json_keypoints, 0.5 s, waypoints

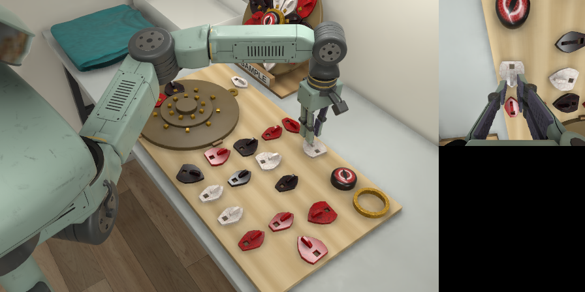R 791 -86 65, 0 0 -100, -95 30 0, 19. Base. Camera 95 -487 787, 49 51 -71, 71 -70 -2
{"arm": {"points": [790.6, -86.4, 185.1, 809.4, -92.0, 65.2, 772.0, -80.2, 65.1]}, "base": [0.0, 0.0, 0.000]}

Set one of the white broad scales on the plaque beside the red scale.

{"arm": {"points": [790.6, -86.6, 168.3, 809.6, -92.1, 48.3, 772.1, -80.5, 48.3]}}
